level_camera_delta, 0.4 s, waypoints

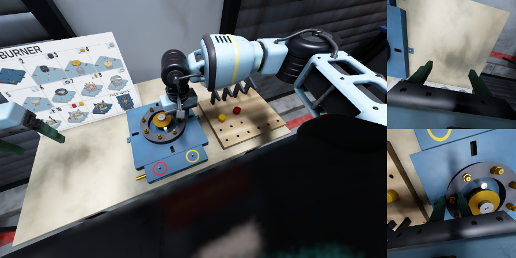R -47 404 298, 0 100 0, -93 0 -37, 30. L -415 315 149, 0 100 0, -93 0 -37, 87. Base. Head -22 58. Camera 452, 0 85 53, 100 0 0

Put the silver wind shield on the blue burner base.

R524445544499554500500 L500500500 B500500500 E500500
